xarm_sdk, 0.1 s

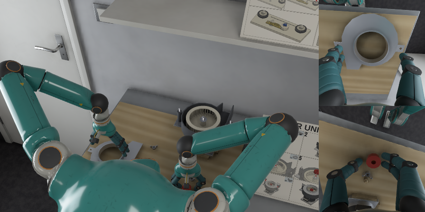R 282 -81 34, -1 1 -100, -33 94 1, 43, tips 0 -31 145, 12 30 147, -12 30 147. L 321 260 85, 0 0 -100, 0 100 0, 126, tips 0 75 145, 12 -74 146, -12 -74 146. Base. Camera -441 -353 1207, 64 32 -70, 39 -92 -6
right.set_servo_cartesian([282.2, -81.4, 34.4, 179.6, -0.2, -160.8])
right.set_gripper_position(292)
right.move_thumb(0.0, -30.6, 145.3)
right.move_index(11.5, 29.7, 146.5)
right.move_middle(-11.5, 29.9, 146.8)
left.set_servo_cartesian([321.1, 259.6, 85.1, -180.0, 0.0, -179.7])
left.set_gripper_position(850)
left.move_thumb(0.0, 75.0, 145.2)
left.move_index(11.5, -74.2, 146.2)
left.move_middle(-11.5, -74.2, 146.3)
base.move(0.0, 0.0, 0.0)

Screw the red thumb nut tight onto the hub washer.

right.set_servo_cartesian([282.2, -81.2, 34.8, 179.5, -0.2, -160.8])
right.set_gripper_position(231)
right.move_thumb(0.0, -25.6, 145.3)
right.move_index(11.5, 24.7, 146.5)
right.move_middle(-11.5, 24.9, 146.8)
left.set_servo_cartesian([321.1, 259.9, 85.1, -180.0, 0.0, -179.7])
left.move_thumb(0.0, 74.9, 145.2)
left.move_index(11.5, -74.1, 145.9)
left.move_middle(-11.5, -74.1, 146.1)
base.move(-0.1, -0.1, 0.0)
